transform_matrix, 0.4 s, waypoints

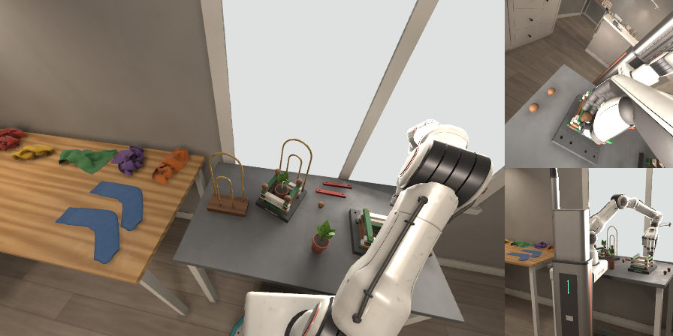R 465 -387 143, 1 1 -100, -98 20 -1, 29, tips 22 41 176, 34 92 178, 9 92 178, -14 58 90, -31 57 80. Base. Camera 24 158 792, 71 3 -70, 4 -100 0
matrix: -0.196 -0.981 0.009 0.465 -0.981 0.196 0.007 -0.387 -0.009 -0.007 -1.000 0.143; gripper: 0.029; thumb: 0.022 0.041 0.176; index: 0.034 0.092 0.178; middle: 0.009 0.092 0.178; ring: -0.014 0.058 0.090; little: -0.031 0.057 0.080
base: 0.000 0.000 0.000

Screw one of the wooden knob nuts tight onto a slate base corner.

matrix: 0.567 -0.824 -0.007 0.464 -0.824 -0.567 -0.002 -0.384 -0.002 0.007 -1.000 0.144; gripper: 0.030; thumb: 0.021 0.041 0.176; index: 0.034 0.093 0.178; ring: -0.014 0.058 0.093; little: -0.030 0.056 0.083
